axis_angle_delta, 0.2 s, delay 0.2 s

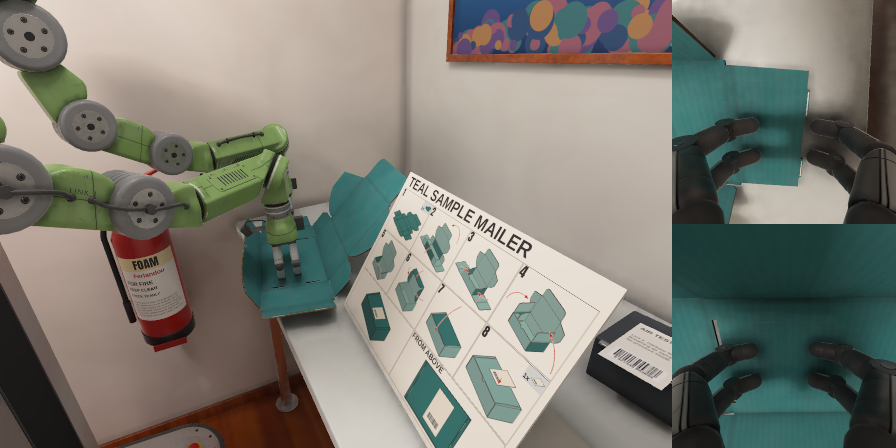R 476 86 2, 4 0 -100, 15 99 0, 49, tips 18 -32 132, 18 33 131, -18 32 131, -18 -32 132. L 533 374 1, -2 -7 -100, 16 98 -7, 50, tips 19 33 132, 18 -33 132, -18 -33 132, -18 33 131. Base. Camera 338 -719 490, 28 86 -42, 94 -34 -7

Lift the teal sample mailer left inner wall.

right position: -0.2 -0.3 -1.7; rotation: -0.39 -0.59 -0.71 0.9; gripper: 5.3; thumb: 0.0 -0.1 0.3; index: 0.0 0.3 0.4; middle: 0.0 0.0 0.0; ring: 0.0 0.0 0.1
left position: 0.0 -0.3 -0.3; rotation: 0.02 0.82 0.58 0.1; gripper: 4.9; thumb: 0.0 -0.1 -0.1; index: 0.0 0.0 0.0; middle: 0.0 0.0 0.0; ring: 0.0 0.0 0.1
base: 0.0 0.0 0.0
